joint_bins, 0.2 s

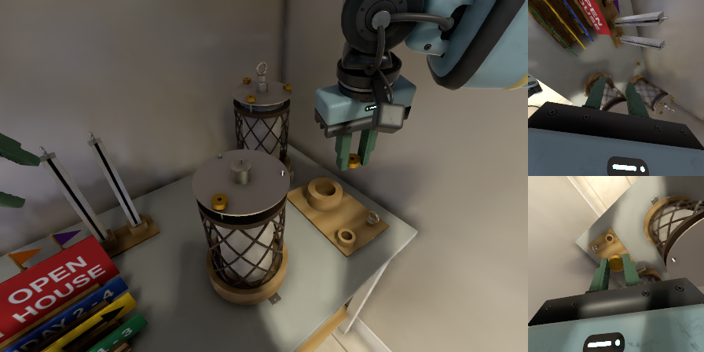R joints 139 43 -97 108 -76 100 -115, 463 -223 1113, 7 -15 -99, 2 99 -15, 24. L joints 142 53 -84 128 -86 90 -30, 434 196 1177, 49 -7 -87, 84 -25 49, 36. Torso joints 438. Base. Head -12 41. Camera 178 -18 1358, 74 -16 -66, -21 -98 0

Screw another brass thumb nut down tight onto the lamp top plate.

130 107 137 98 135 137 105 33 128 128 128 128 128 128 128 85 128 128 128 128 128 128
